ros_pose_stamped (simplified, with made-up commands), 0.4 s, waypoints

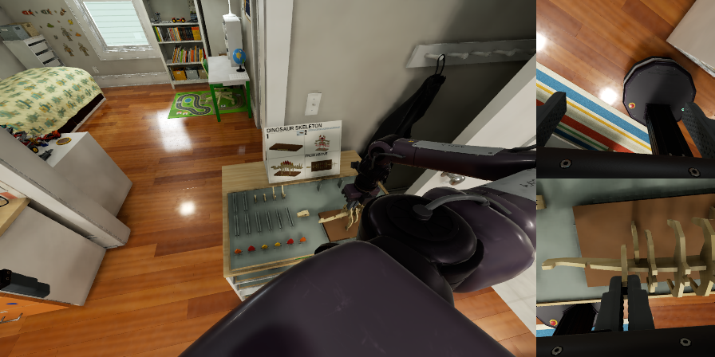R 202 -554 987, 0 0 -100, -49 -87 0, 4. L 420 276 1220, 0 0 -100, 0 -100 0, 110. Base. Head -40 48. Camera 113 -52 1587, 51 -43 -74, -64 -77 0
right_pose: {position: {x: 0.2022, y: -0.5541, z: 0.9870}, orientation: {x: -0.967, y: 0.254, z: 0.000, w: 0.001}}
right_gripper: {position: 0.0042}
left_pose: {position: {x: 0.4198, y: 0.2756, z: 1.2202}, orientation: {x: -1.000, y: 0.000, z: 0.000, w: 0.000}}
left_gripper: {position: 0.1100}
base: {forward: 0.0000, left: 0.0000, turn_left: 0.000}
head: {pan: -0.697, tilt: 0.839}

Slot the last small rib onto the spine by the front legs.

right_pose: {position: {x: 0.2027, y: -0.5534, z: 0.9822}, orientation: {x: -0.966, y: 0.258, z: 0.000, w: 0.001}}
right_gripper: {position: 0.0002}
left_pose: {position: {x: 0.4201, y: 0.2753, z: 1.2201}, orientation: {x: -1.000, y: 0.000, z: 0.000, w: 0.000}}
base: {forward: 0.0000, left: -0.0001, turn_left: 0.000}
head: {pan: -0.696, tilt: 0.839}
